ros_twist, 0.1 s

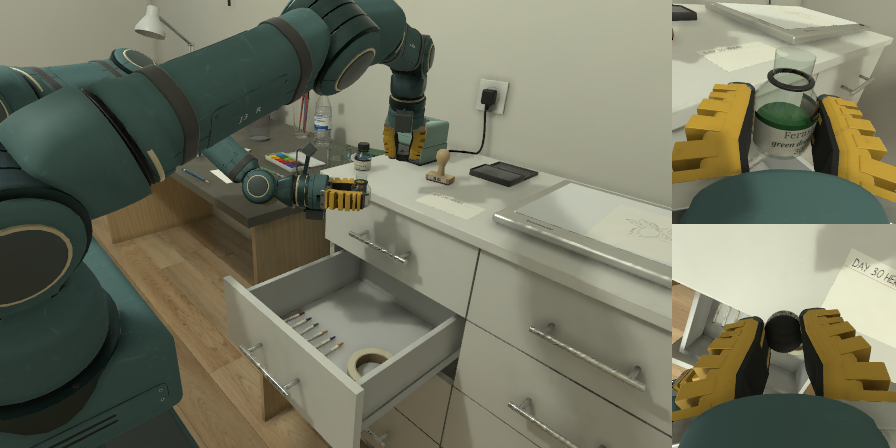R 753 -1 435, 19 12 -97, 57 -82 0, 20. L 634 3 366, 67 -74 0, -74 -67 0, 38. Camera 58 -566 692, 61 67 -44, 75 -66 3

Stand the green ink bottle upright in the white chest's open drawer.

right_twist: {linear: {x: -0.083, y: 0.002, z: 0.013}, angular: {x: 0.04, y: 0.00, z: 0.70}}
right_gripper: {position: 0.008}
left_twist: {linear: {x: 0.000, y: 0.000, z: 0.000}, angular: {x: 0.00, y: 0.00, z: 0.00}}
left_gripper: {position: 0.028}
